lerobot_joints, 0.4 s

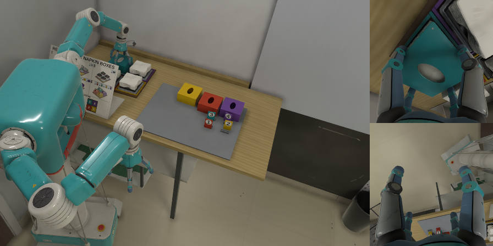R joints 90 69 -60 108 -72 103 143, 417 -260 1136, 0 0 -100, -15 99 0, 126, tips 0 -73 124, 73 0 123, 0 73 123, -72 0 123. L joints 32 106 -89 61 -39 63 -71, 162 780 892, -9 -10 -99, 96 -28 -6, 114, tips 0 68 124, 66 0 125, 0 -59 124, -61 0 126. Torso joints 465. Base. Camera 554 -893 2023, 3 71 -70, 99 5 9
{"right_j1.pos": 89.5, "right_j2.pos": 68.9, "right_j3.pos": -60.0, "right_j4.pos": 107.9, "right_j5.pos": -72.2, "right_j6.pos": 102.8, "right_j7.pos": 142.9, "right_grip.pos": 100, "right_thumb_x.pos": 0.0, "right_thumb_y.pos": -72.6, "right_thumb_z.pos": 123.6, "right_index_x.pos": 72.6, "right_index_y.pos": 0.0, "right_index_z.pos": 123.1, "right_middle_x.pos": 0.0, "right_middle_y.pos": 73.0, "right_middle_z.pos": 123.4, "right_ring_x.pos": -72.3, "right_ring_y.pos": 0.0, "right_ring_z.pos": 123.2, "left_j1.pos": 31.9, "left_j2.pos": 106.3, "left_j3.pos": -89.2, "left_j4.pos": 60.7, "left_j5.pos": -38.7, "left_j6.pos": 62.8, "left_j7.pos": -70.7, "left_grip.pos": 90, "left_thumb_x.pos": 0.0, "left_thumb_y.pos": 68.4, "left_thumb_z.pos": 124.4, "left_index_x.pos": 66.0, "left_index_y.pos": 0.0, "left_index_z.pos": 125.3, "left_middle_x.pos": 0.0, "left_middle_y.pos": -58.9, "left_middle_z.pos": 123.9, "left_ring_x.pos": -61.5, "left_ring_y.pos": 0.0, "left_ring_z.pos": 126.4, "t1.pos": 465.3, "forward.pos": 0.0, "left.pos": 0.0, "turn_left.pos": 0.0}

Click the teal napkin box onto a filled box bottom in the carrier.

{"right_j1.pos": 89.5, "right_j2.pos": 68.9, "right_j3.pos": -60.0, "right_j4.pos": 107.9, "right_j5.pos": -72.2, "right_j6.pos": 102.8, "right_j7.pos": 142.9, "right_grip.pos": 100, "right_thumb_x.pos": 0.0, "right_thumb_y.pos": -72.5, "right_thumb_z.pos": 123.6, "right_index_x.pos": 72.1, "right_index_y.pos": 0.0, "right_index_z.pos": 123.2, "right_middle_x.pos": 0.0, "right_middle_y.pos": 72.5, "right_middle_z.pos": 123.6, "right_ring_x.pos": -72.0, "right_ring_y.pos": 0.0, "right_ring_z.pos": 123.4, "left_j1.pos": 31.8, "left_j2.pos": 106.7, "left_j3.pos": -89.0, "left_j4.pos": 61.1, "left_j5.pos": -38.8, "left_j6.pos": 62.9, "left_j7.pos": -70.5, "left_grip.pos": 79, "left_thumb_x.pos": 0.0, "left_thumb_y.pos": 43.0, "left_thumb_z.pos": 128.3, "left_index_x.pos": 28.1, "left_index_y.pos": 0.0, "left_index_z.pos": 128.0, "left_middle_x.pos": 0.0, "left_middle_y.pos": -20.2, "left_middle_z.pos": 119.9, "left_ring_x.pos": -27.9, "left_ring_y.pos": 0.0, "left_ring_z.pos": 127.3, "t1.pos": 465.7, "forward.pos": 0.0, "left.pos": 0.0, "turn_left.pos": 0.0}
